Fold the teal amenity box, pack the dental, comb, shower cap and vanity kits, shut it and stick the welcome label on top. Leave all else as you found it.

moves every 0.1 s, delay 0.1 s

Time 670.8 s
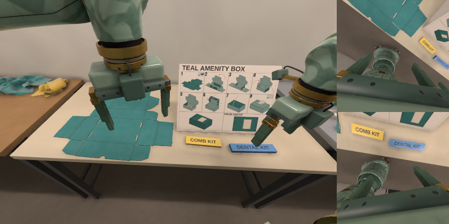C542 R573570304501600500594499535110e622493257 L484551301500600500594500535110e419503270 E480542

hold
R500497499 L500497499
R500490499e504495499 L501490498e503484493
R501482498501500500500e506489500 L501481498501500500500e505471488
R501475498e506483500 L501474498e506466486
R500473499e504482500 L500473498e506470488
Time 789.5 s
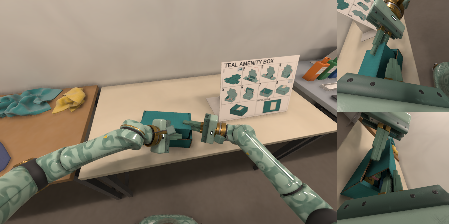C549 R516610330407514533499406535006e600603248 L513613317569563535495553415000e408592274 E500549

L486473492491497508500
L480467501489496510500
R500502500500500500500 L475470513489496510500
L475481526489497510500
R501501500500500500500 L478495533488497510500e502474520
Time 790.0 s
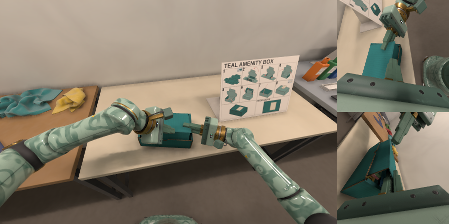C549 R516612330406513533497404529006e598605246 L504600318557577528494538408000e406582284 E500549

R501501500 L483514528488496510500
R501501500500500500518 L489527518489496510500
R500498500 L494521508493498507500
R502495501 L497507503
R512494498
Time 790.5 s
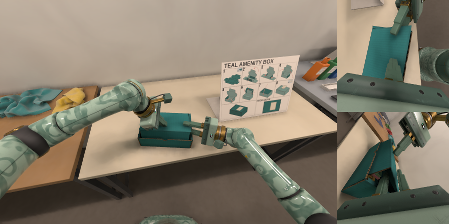C549 R516611329406513533497404529024e598605245 L497607328544589516494521402000e409575290 E500549

R525496494
R539497489
R547496486500502499503e529484477 L500502499
R542495488498510490500 L500509497
R533494492496519481504 L500516495
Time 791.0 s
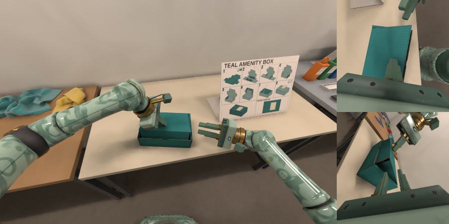C549 R534609325408516536495405530027e607600239 L497608328543589516494521402000e409574290 E500549

R525492493496521479500e539462482 L500517495
R521491493497519482500e518480483 L500516496
R519498498497520481503e496505484 L500516497
R517509506497523478500e475527491 L500515498
R515512510497522481500 L500512499
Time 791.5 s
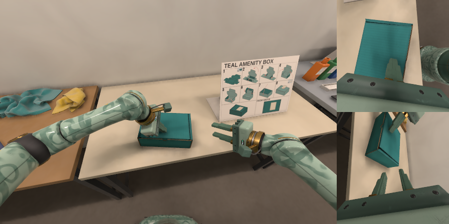C549 R546607323439548563474413541034e621588229 L497617326543589516494521402000e408579287 E500549

R509506507498513490500
R503503503 L500501500
L500493500
L496483498498499502500
L489472496495497505500
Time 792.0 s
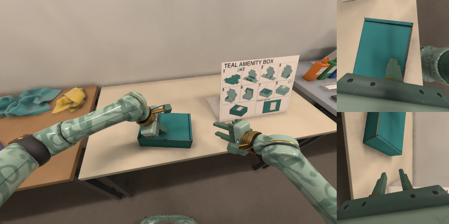C549 R549609325456556570470417547034e613596228 L497616326543589516494520402000e409580286 E500549

R500500499 L479475492492496507500
L466489489490497508500
L457500486490497508500
L455503485491497508500
L464503487493497507500
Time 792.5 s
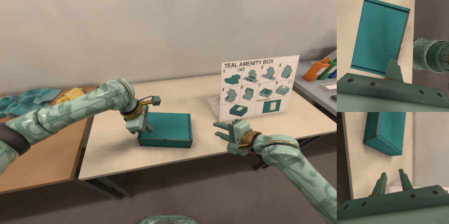C549 R549609325456556570470417547034e613596229 L481609321531595505499506400000e401569289 E500549

L481502493
hold
hold
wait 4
L499500500
R500500500
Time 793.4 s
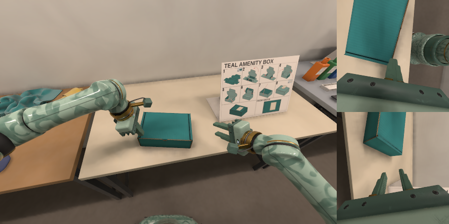C549 R549609325456556570470417547034e613596229 L474610318526597501501501400000e395566286 E500549

L500500500
hold
L500500500
hold
B501497501
B502490502
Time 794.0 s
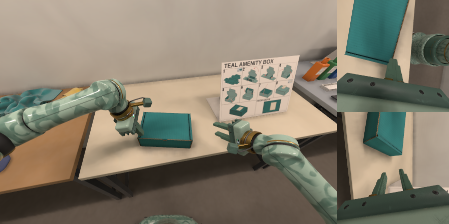C549 R549609326456556570470417547034e613596229 L474610319526597501501501400000e395566286 E500549

R501501500 B504481504
B506473505
B508466507
B510459508
B512452509
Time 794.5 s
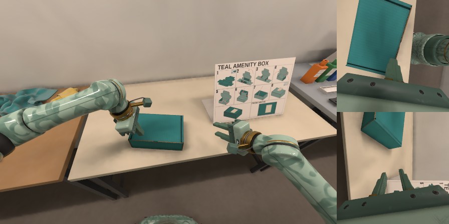C549 R549609326456556570470417547034e611596228 L474610319526596501501501400000e393566286 E500549

B513446511
B514441512
B515437512
B516434513
B516432514
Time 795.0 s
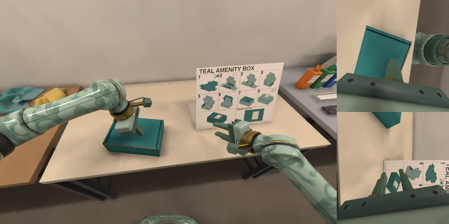C549 R549609326456556570470417547034e610596227 L474610319526596501500501400000e392566286 E500549

B517430514
B517430514
B517431514
B516433513
B515436512
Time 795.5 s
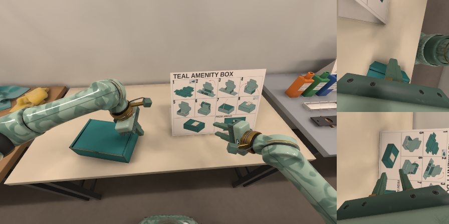C549 R549609326456556570470417547034e609596227 L474610319526597501501501400000e392566286 E500549

B515439512
B514444511
L500500500499500500500 B512450510
B510456509
B509463508
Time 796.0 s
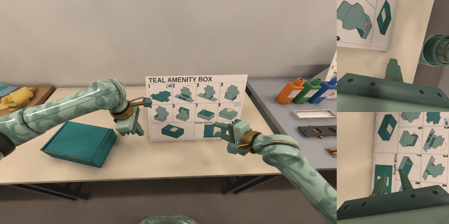C549 R549609325456556570470417547034e611596228 L474610319526597500501500400000e393566286 E500549

B507470506
B505478504
B503486502
hold
hold
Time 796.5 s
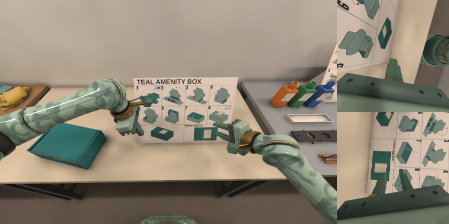C549 R549609325456556570470417547034e612596229 L474610319526597500501500400000e395566286 E500549

hold
hold
hold
hold
hold
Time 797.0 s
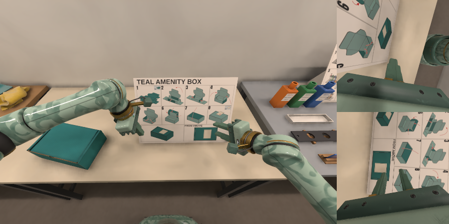C549 R549609326456556570470417547034e613596229 L474610319526597500501500400000e395566286 E500549

R524493504
R549486509e538461496
R560483512e541451496
R557484516e534452499
R550484526e524461511
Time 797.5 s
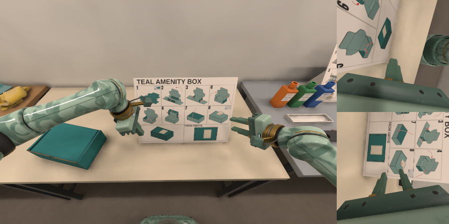C549 R569604330456556570470417548034e625582227 L474610319526597500501500400000e395566286 E500549

R542487538e513476524
R528492548e499498537
R515495555501500500500e487515546
R505498559e478522553
R500500560500500500500e472520556
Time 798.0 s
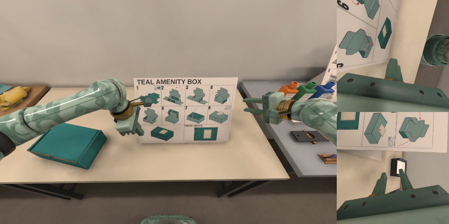C549 R586599354456556570470417547034e629574242 L474610319526597500501500400000e395566286 E500549

R498500562
R497500559500500500500
R497500538
R497500514
hold
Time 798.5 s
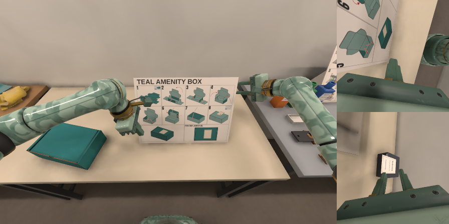C549 R586599380455556570470417547034e615579269 L474610318526597500501500400000e395565286 E500549

hold
hold
hold
hold
R497519499512500507500
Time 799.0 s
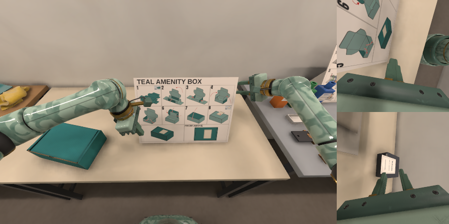C549 R585599380456556570470417547034e614580270 L474610319526597500500500400000e395566286 E500549

R496539500523500514497
R497547502526501517500
R496541506524503515500
R489528515515503509500
R483514523
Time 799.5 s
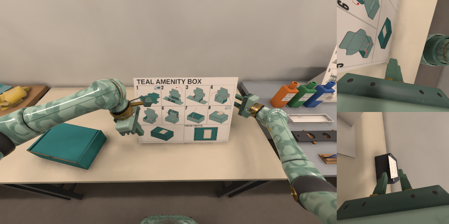C549 R582617382447516583492401514031e598597265 L474610319526597500501500400000e395566286 E500549

R486503520
R492501510500500500483
hold
hold
hold
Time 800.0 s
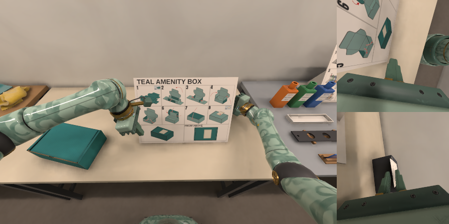C549 R578619389447514584493401512014e589596274 L474610319526597500501500400000e395566286 E500549

R500500500500500500486
hold
hold
hold
R500496500
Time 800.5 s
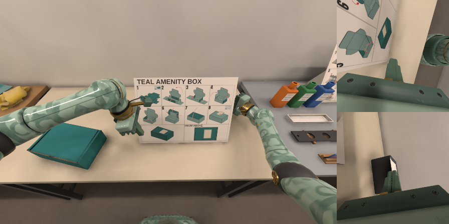C549 R578618389447512584494401511000e589596274 L474610319526597500501500400000e395566287 E500549

R501488499
R505474494
R510466486
R520471473499502500500
R529480462499505501500
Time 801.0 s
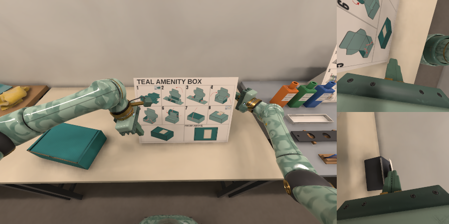C549 R581607385448514584493401512000e595596269 L474610319526597500500500400000e395566286 E500549

R530487454499506501500
R527490450500505502500e528499445
R525492449500505502500e524496445
R525492449499505502500
R525493448499505502500
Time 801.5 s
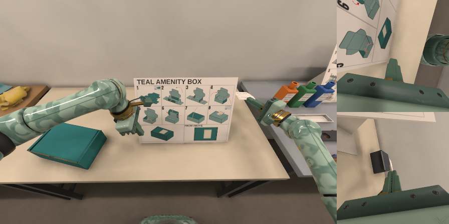C549 R595601360457514589497401515000e611597242 L474610319526597500500500400000e395566286 E500549

R525492448500505502500
R526492448500505501500
R526493449499506501500
R526493449499506502500e491491450
R524493452500505502500e488492456
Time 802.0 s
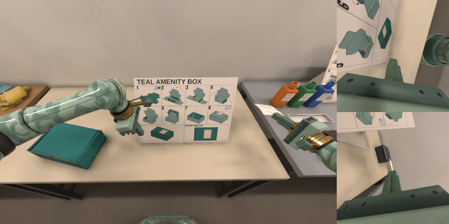C549 R609597333466515593502401517000e614592213 L474610319526597500500500400000e395566286 E500549

R515496469
R506500489500501500500
hold
R502500500
hold
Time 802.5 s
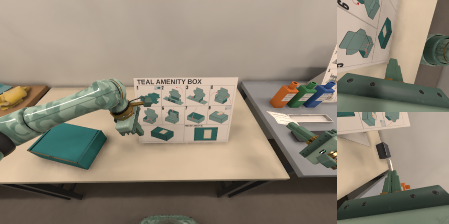C549 R614596322469515594504402517000e611590200 L474610319526597500501500400000e395566286 E500549

hold
hold
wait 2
B500501500
B498506500
B496513500
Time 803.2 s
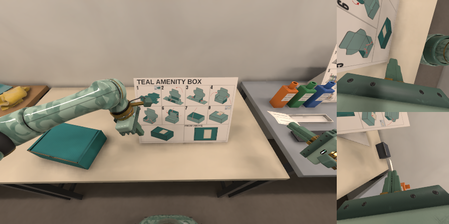C549 R614596322469515594504402517000e611590201 L474610319526597500501500400000e395566286 E500549

B494520500
R498499499 B492526500
B490532500
B488538500
B487542500
